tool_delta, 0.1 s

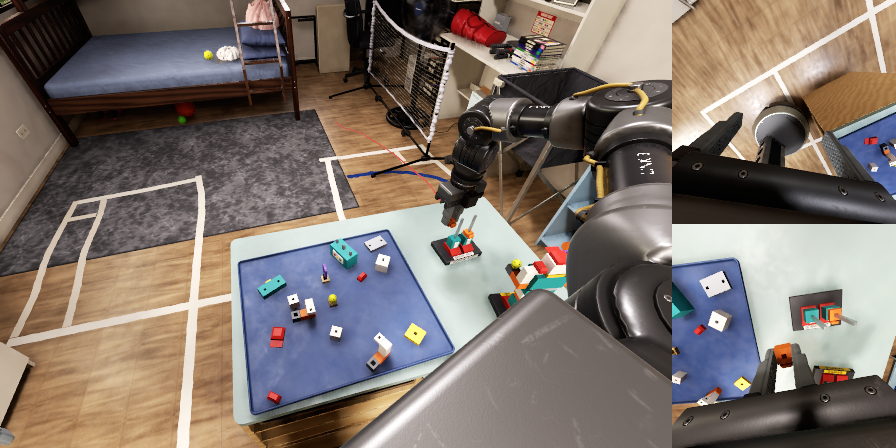R 307 589 592, 0 100 -1, 92 1 39, 21. L -460 478 30, 1 100 0, 46 -1 89, 110. Base. Camera 778, 0 72 70, 100 0 0

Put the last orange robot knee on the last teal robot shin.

R510550487499500507479 L500500500
